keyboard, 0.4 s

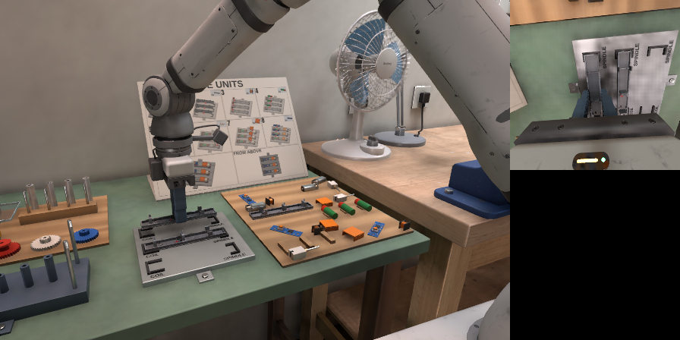R -147 292 582, 0 100 0, 40 0 -92, 22. Camera 1172, 0 33 94, 100 0 0

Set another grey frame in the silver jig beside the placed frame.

> a1 f4 s1 x22
